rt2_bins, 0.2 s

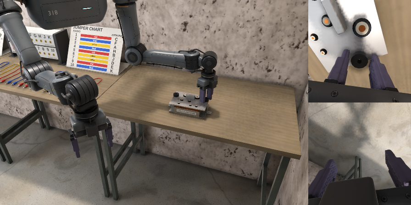R 564 -81 219, 0 0 -100, 0 -100 0, 94. L 312 537 78, 1 0 -100, -19 98 0, 39. Base. Camera 1197 -158 775, -76 35 -55, 43 90 -3

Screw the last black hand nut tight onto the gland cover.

0 128 128 128 128 128 128 0 128 128 129 128 128 213 150 128 128 128
